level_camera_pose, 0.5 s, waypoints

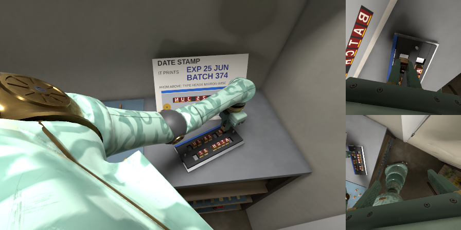R 453 136 25, 1 100 1, 69 0 -72, 110. L 225 596 427, -1 100 0, 46 1 -89, 15. Base. Head 46 51. Camera 669, 0 77 63, 100 0 0
R613534256501600501569500428110 L556649357499600500546501411015 B500500500 E500500

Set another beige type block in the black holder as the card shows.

L557655357499600500546501411000
